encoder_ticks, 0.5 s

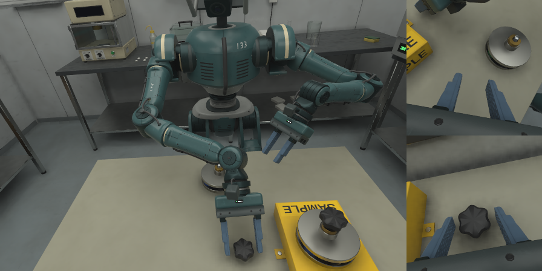R joints 70 8 -81 67 -152 64 66, 665 -3 28, 72 3 -70, 5 -100 0, 64. L joints 52 56 -53 125 -104 65 0, 426 115 103, 30 -56 -77, -88 -48 1, 39. Torso joints 373. Base. Camera 952 -55 552, -82 -5 -57, 0 100 -8
2842,2141,1121,2814,322,2775,2800,64,2638,2683,1445,3475,864,2790,2045,39,373,0,0,2048

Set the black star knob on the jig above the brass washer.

2841,2141,1121,2813,321,2773,2800,36,2637,2683,1445,3474,864,2790,2045,39,373,0,0,2048
